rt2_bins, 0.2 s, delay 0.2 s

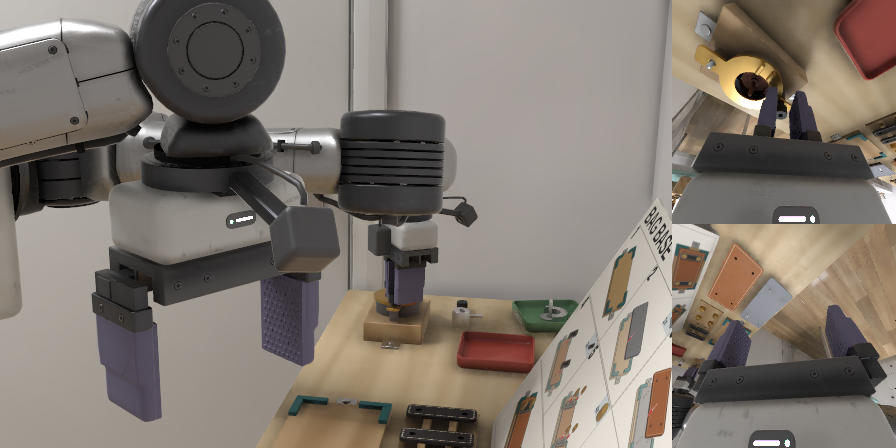R 581 39 268, 0 0 -100, 0 -100 0, 94. L 176 638 69, 0 0 -100, 92 -40 0, 19. Base. Camera 979 -242 473, -71 66 -25, 68 73 0

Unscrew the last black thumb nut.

0 128 128 128 128 128 128 0 122 120 128 128 128 128 205 128 128 128
